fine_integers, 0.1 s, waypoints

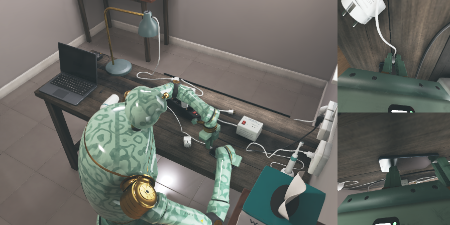R 544 67 844, 36 47 -81, -80 60 0, 0. L 460 173 833, 4 -5 -100, 80 60 0, 11. Base. Camera 147 -785 2029, 8 71 -70, 99 -13 -2
54412,6651,84399,-11344,22834,3679,0,46047,17341,83264,13712,27596,-442,1083,0,0,0

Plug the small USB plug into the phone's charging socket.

54464,6761,83257,-11497,22938,3690,0,46294,17291,83221,13643,27519,-455,47,-6,-5,12
